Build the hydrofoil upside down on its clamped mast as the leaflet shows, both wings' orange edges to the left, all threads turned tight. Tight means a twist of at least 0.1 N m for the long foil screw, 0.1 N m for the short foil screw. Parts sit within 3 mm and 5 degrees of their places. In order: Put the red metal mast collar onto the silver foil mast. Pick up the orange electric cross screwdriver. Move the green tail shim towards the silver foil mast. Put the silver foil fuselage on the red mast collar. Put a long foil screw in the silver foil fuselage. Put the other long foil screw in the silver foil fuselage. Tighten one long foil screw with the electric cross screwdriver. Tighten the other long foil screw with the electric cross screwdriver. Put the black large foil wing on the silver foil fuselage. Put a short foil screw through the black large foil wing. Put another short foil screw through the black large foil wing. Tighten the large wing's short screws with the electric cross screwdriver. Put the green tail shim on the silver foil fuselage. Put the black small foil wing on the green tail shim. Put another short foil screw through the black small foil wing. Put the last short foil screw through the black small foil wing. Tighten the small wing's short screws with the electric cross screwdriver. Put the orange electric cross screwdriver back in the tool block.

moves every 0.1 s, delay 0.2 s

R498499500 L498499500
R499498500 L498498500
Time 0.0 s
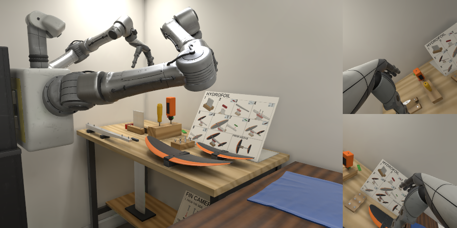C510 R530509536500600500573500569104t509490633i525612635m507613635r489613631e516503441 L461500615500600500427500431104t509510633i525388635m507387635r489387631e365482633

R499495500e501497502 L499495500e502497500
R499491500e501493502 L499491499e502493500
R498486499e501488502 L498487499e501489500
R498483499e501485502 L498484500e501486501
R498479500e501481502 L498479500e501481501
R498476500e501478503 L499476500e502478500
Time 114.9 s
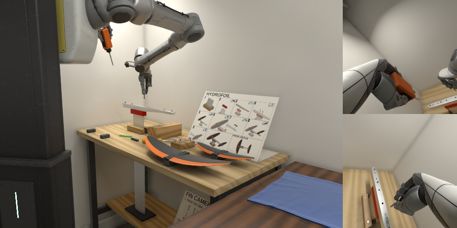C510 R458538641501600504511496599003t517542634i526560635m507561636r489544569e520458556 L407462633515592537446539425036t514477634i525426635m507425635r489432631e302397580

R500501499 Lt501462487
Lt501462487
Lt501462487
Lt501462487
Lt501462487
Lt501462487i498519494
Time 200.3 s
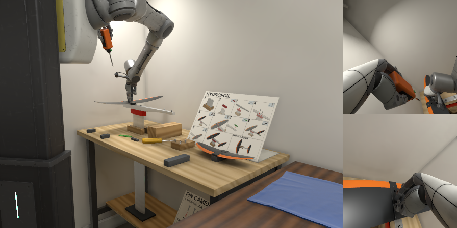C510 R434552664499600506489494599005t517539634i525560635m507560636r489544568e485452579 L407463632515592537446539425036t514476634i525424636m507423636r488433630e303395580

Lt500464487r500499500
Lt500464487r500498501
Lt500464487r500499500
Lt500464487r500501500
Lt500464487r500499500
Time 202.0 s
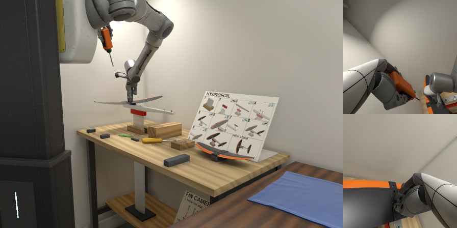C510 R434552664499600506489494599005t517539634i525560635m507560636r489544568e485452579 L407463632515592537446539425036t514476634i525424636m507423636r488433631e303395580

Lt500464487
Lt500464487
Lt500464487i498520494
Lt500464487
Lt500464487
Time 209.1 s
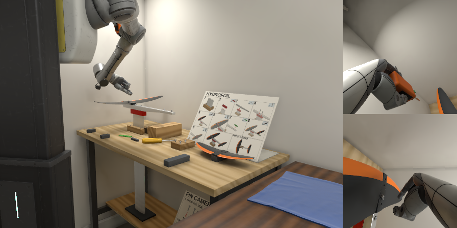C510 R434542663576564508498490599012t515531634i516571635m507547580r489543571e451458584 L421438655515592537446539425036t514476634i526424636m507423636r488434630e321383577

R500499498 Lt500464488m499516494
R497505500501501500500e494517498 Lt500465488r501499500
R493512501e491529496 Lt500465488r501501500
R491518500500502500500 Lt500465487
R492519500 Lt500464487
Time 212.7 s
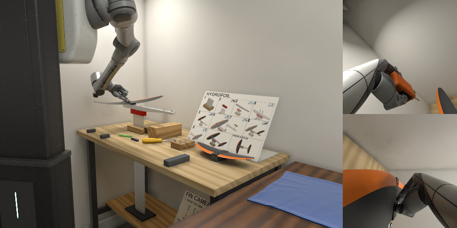C510 R430553664576564506500489599001t516537635i517561636m507547580r489543571e444474581 L421438655515592537446539425036t514476634i526424636m507423636r489433631e321383577

Rt501506497m500500497r500500497 Lt500464487
Rt501507498m500500496r500500497 Lt500464487
Rm500500497r500500497 Lt500464487
R501498498 Lt500464487
Rm500500498r500501498 Lt500464487
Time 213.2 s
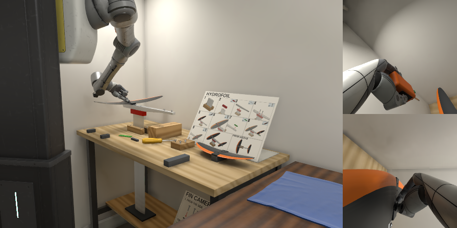C510 R430553664576564506500489599000t516537635i517560636m507547576r489543568e444474581 L421438655515592537446539425036t514476634i526424636m507423636r489433631e321383577

Lt500464487
Lt500464487
Lt500464487
Lt500464487
R501497498 Lt500464487
R501494498 Lt500464487
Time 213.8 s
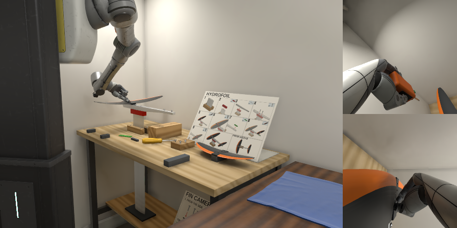C510 R430553664576564506500489599000t516538635i517560636m507547574r489544566e445473581 L421438655515592537446539425036t514476634i526424636m507423636r489433631e321383577

R501490499 Lt500464488
R501488499 Lt500464488
R500487498 Lt500464487
R501486498500500502500 Lt500464487
R501485498500500504500 Lt500464487
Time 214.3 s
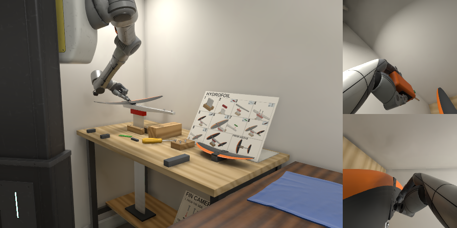C510 R430550664576564507500489599000t516538635i517560635m507547574r489544566e446471582 L421438655515592537446539425036t514476634i526424636m507423636r489433631e321383577

R503487499499500508500 Lt500464487
R503490499499500512500t500505499 Lt500464487
R505491499499500516500t500505499i501495499e526484502 Lt500464487
R506491499499500518500t500506499 Lt500464487
R505490499499500519500t500506498 Lt500464487
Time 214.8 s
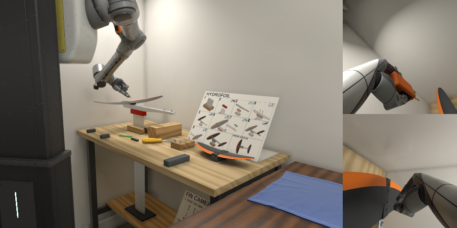C510 R430545664569572506501490600000t516538635i517560635m507547574r489544566e453464583 L421438655515592537446539425036t514476634i526424636m507423636r489433631e321383577

R505491499499500520500 Lt500464487
R505491499499500520500t500505498 Lt500464487
R506491499499500520500 Lt500464487r500502500
R506492499500500520500 Lt500464487
R507494499500500520500t500505499e531500491 Lt500464487r500501500
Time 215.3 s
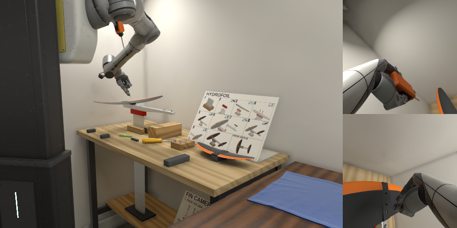C510 R431541664539592505504493600000t516538634i518560636m507547574r489544566e474457582 L421438655515592537446539425036t514476634i526424636m507423636r489433631e321383577

R508497500499500520500 Lt500464487r500499500
R508499500499500520500 Lt500464487
R508502500500500520500t500505498 Lt500464488
R507503500500499520500t500505498 Lt500464488r500502499
R506505499500499520500t500505498 Lt500464488
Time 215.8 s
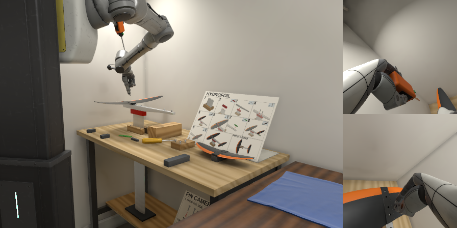C510 R433540665506600504506496600000t516538635i518560636m507547574r489544566e490459577 L421438655515592537446539425036t514476634i526424636m507423636r488432631e321382577

R505505499500500520500t500505499 Lt500464487
R505507498500500520500t500505499e516516488 Lt500464487
R505507499500500519500t500505499i501494498 Lt500464487
R505506499500500518500t500505499 Lt500464487
R504505499500500516500t500505499 Lt500464487
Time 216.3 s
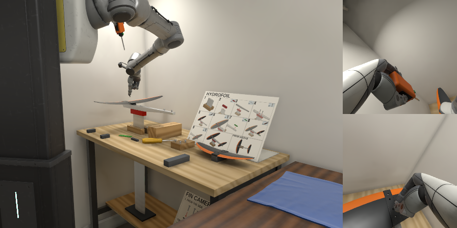C510 R435542665471596503506499600000t516538634i518560636m507547574r489544566e500466570 L421438655515592537446539425036t514476634i526424636m507423636r488433630e321382577

R503504498500500513500t500506498 Lt500464487
R501503498500500509500t500506498 Lt500464488
R500501499t500506498 Lt500464488
Rt500505499 Lt500464487
Rt500505499 Lt499464487
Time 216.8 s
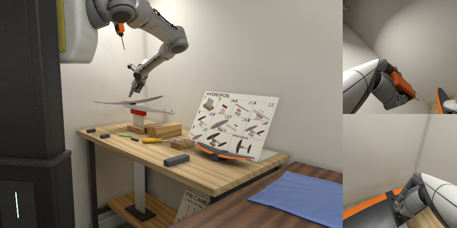C510 R436545666451587502505501600000t516538634i518559636m507547574r489544566e503471567 L421438655515592537446539425036t514476634i526424636m507423636r488433630e321382577

Rt500506499 Lt499464487
Rt500506499 Lt499464488
Lt499464488
Lt499464487
Lt499464487
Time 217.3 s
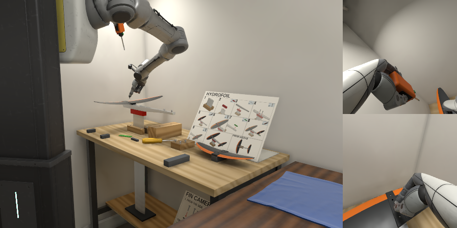C510 R435545666451587502506501600000t516538635i518559636m507547574r489544566e503471567 L421438655515592537446539425036t514476634i526424636m507423636r488433630e321382577

Lt499464487
Lt499464488
R498498498 Lt499464488
R497498497 Lt499464487
Lt499464487
Lt499464487
R499499498500500501500 Lt499464488
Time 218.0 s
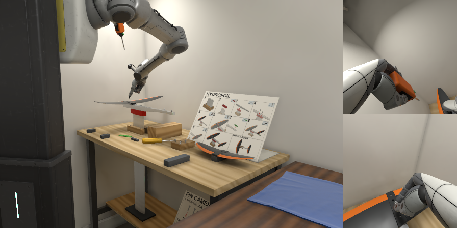C510 R435544666451587502506501600000t516538635i518559636m507547574r489544566e503471567 L421438655515592537446539425036t514476634i526424636m507423636r488433630e321382577

Lt499464488
R499499498500502500500 Lt499464487
R500499497500506500500 Lt499464487
R499500496500510500500 Lt499464487
R499500496501513500500 Lt499464488
